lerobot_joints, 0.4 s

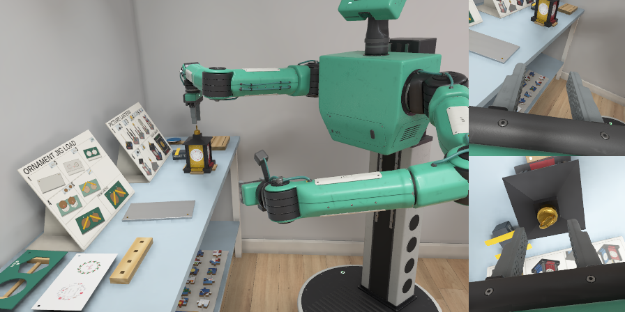R joints 95 5 88 103 85 90 117, 372 -666 229, -1 0 -100, 71 70 -1, 46. L joints 76 39 -88 81 -19 65 -93, 609 61 231, -30 -93 -20, -95 31 1, 47. Torso joints 624. Base. Camera 1156 821 637, -52 -79 -33, -83 56 -5
{"right_j1.pos": 94.7, "right_j2.pos": 5.5, "right_j3.pos": 88.4, "right_j4.pos": 102.6, "right_j5.pos": 85.1, "right_j6.pos": 90.0, "right_j7.pos": 117.1, "right_grip.pos": 42, "left_j1.pos": 76.3, "left_j2.pos": 39.3, "left_j3.pos": -87.5, "left_j4.pos": 81.2, "left_j5.pos": -18.6, "left_j6.pos": 64.6, "left_j7.pos": -93.2, "left_grip.pos": 42, "t1.pos": 624.1, "forward.pos": 0.0, "left.pos": 0.0, "turn_left.pos": 0.0}

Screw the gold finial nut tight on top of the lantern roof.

{"right_j1.pos": 98.5, "right_j2.pos": 1.9, "right_j3.pos": 82.9, "right_j4.pos": 109.2, "right_j5.pos": 79.5, "right_j6.pos": 93.5, "right_j7.pos": 113.3, "right_grip.pos": 42, "left_j1.pos": 76.3, "left_j2.pos": 39.3, "left_j3.pos": -87.5, "left_j4.pos": 81.2, "left_j5.pos": -18.6, "left_j6.pos": 64.6, "left_j7.pos": -93.2, "left_grip.pos": 42, "t1.pos": 624.0, "forward.pos": -0.1, "left.pos": -0.1, "turn_left.pos": 0.0}
